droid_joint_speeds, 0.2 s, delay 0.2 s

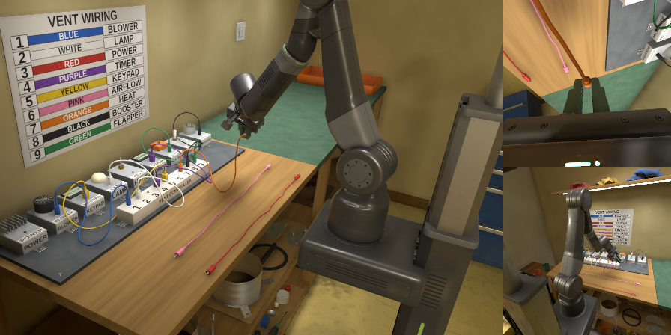R joints 10 31 115 -67 33 -35, 487 -212 181, 21 -54 -82, 96 -5 27, 12. Torso joints 503. Base. Camera -54 988 695, 35 -83 -43, -90 -42 7

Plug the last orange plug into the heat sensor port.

[-0.14, -0.01, -0.55, 1.05, 0.27, -0.35, 1.00, 0.000, 0.000, 0.000, 0.00]
